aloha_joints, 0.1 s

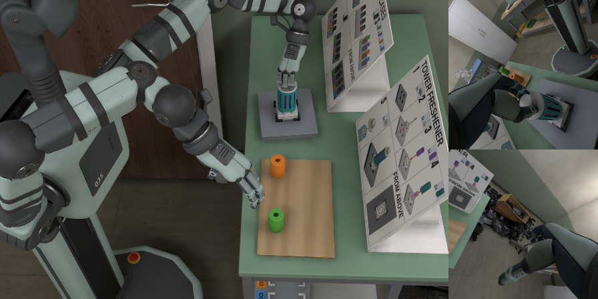R joints 162 7 58 90 69 -34 -6, 472 -59 1289, 0 0 -100, 99 -15 0, 81, tips 13 -10 103, 18 89 104, 3 90 105, -11 90 102. L joints 131 54 -22 58 -65 -80 -82, 398 499 1004, 1 1 -100, 4 100 1, 22, tips 16 -21 104, 18 -55 105, 3 -55 106, -11 -49 102. Torso joints 764. Base. Camera 733 -627 2165, -28 57 -78, 93 36 -7
[2.286, 0.936, -0.392, 1.012, -1.143, -1.403, -1.435, 0.27, 0.016, -0.021, 0.104, 0.018, -0.055, 0.105, 0.003, -0.055, 0.106, -0.011, -0.049, 0.102, 2.831, 0.124, 1.006, 1.565, 1.205, -0.595, -0.100, 1.00, 0.013, -0.010, 0.103, 0.018, 0.089, 0.104, 0.003, 0.090, 0.105, -0.011, 0.090, 0.102, 0.764, 0.000, 0.000, 0.000]

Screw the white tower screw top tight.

[2.299, 0.922, -0.452, 1.040, -1.155, -1.326, -1.404, 0.09, 0.006, -0.048, 0.093, 0.017, -0.038, 0.099, 0.004, -0.044, 0.102, -0.011, -0.049, 0.102, 2.830, 0.120, 1.005, 1.559, 1.206, -0.597, -0.102, 1.00, 0.013, -0.010, 0.103, 0.018, 0.089, 0.104, 0.003, 0.090, 0.105, -0.011, 0.090, 0.102, 0.764, 0.000, 0.000, 0.000]
